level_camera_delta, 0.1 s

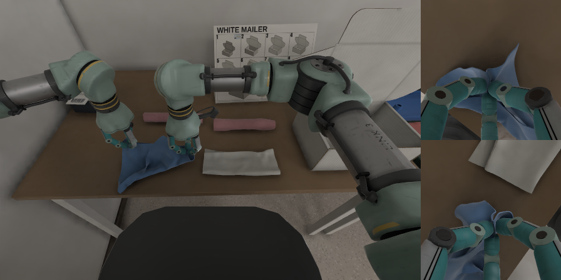R -70 454 343, 0 100 1, -12 1 -99, 5, tips 0 -6 145, 10 8 147, -11 7 147. L -259 454 367, 0 100 1, 12 -1 99, 4, tips 0 6 145, 10 -8 147, -10 -8 147. Base. Head 0 50. Camera 534, 0 77 64, 100 0 0

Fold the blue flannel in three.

R500499500500500500495t500504498i500498500m500498500 L500499500500500500496t500495497i499502500m500502500 B500500500
